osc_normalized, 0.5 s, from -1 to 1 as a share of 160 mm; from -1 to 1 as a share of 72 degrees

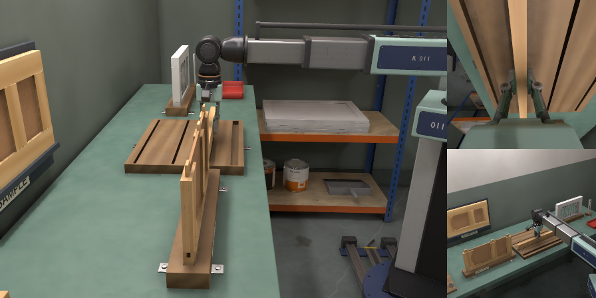R 407 -642 38, 0 0 -100, 51 -86 0, 17. Base. Camera 1361 23 441, -78 -50 -38, -54 84 0

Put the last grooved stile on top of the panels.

[0.000, -0.001, 0.103, 0.000, 0.000, 0.000, 1.00, 0.000, 0.000, 0.000]
